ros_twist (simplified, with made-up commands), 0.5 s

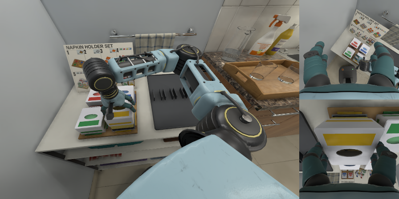R 409 -130 132, 18 -13 -97, 57 82 -1, 112, tips 18 -65 130, 19 67 130, -19 65 131, -19 -64 131. L 445 30 610, 64 -7 -77, -4 -100 6, 112, tips 19 66 131, 19 -66 131, -19 -66 131, -19 66 131. Base. Head -41 49. Camera 112 -53 505, 49 -44 -75, -66 -75 0

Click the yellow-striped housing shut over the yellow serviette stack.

right_twist: {linear: {x: 0.001, y: 0.000, z: -0.024}, angular: {x: 0.00, y: 0.00, z: 0.00}}
right_gripper: {position: 0.101}
right_thumb: {thumb_x: 0.000, thumb_y: 0.000, thumb_z: 0.000}
right_index: {index_x: 0.000, index_y: 0.000, index_z: 0.000}
right_middle: {middle_x: 0.000, middle_y: 0.000, middle_z: 0.000}
right_ring: {ring_x: 0.000, ring_y: 0.000, ring_z: 0.000}
left_twist: {linear: {x: 0.000, y: 0.000, z: 0.000}, angular: {x: 0.00, y: 0.00, z: 0.00}}
left_gripper: {position: 0.112}
left_thumb: {thumb_x: 0.000, thumb_y: 0.000, thumb_z: 0.000}
left_index: {index_x: 0.000, index_y: 0.000, index_z: 0.000}
left_middle: {middle_x: 0.000, middle_y: 0.000, middle_z: 0.000}
left_ring: {ring_x: 0.000, ring_y: 0.000, ring_z: 0.000}
cmd_vel: {linear: {x: 0.000, y: 0.000}, angular: {z: 0.000}}
head: {pan: 0.00, tilt: 0.00}
